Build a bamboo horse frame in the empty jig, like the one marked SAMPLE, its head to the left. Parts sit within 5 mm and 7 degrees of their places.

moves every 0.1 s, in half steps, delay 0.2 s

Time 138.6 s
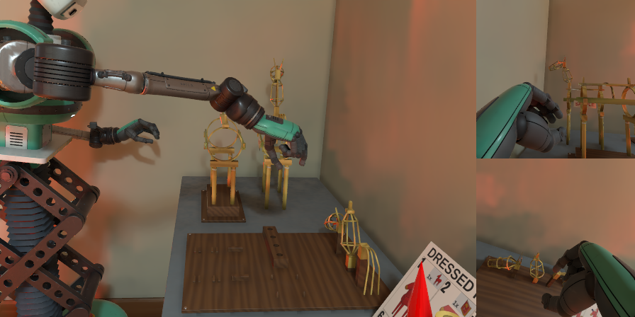C515 R535570484525595516597476491023t515520624i515573626m506543574r490540566l479539560e430518429 L426586613586535462450573454013t515467624i521439625m504439625r488438622l472437609e303563585

B522461563
B518467552
B512477537
B506488518
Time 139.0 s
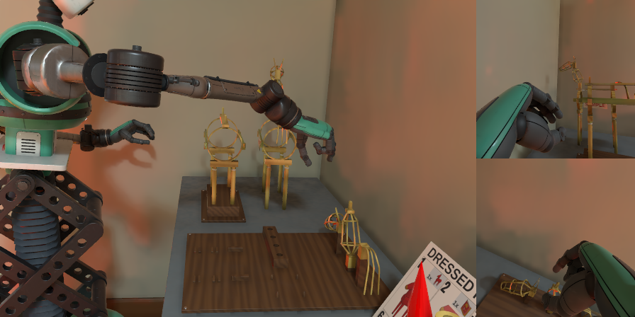C515 R554571500521595521597476508023t515520624i515573626m506543574r490540566l479539560e460518428 L423585608591535478459573446013t515467624i521439625m504439625r488438622l472437609e307563559

hold
hold
hold
hold
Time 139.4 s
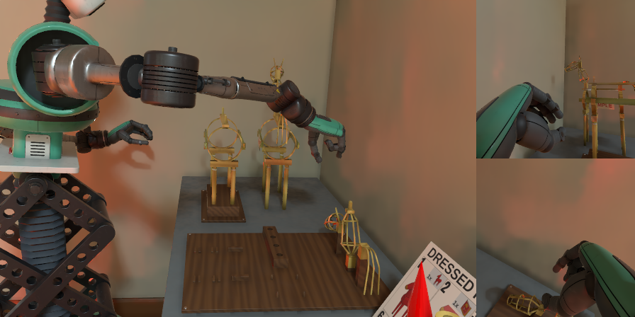C515 R561571508520595522596476515023t515520624i515573626m506543574r490540566l479539560e471518430 L423585607592535485462573443013t515467624i521439625m504439625r488438622l472437609e310563550

hold
R505510482500502502500t500501500i500499500 L504496496500504500500
R511518465498502504500 L506494496500508500500
R516528445498504506500 L508492497500512498500
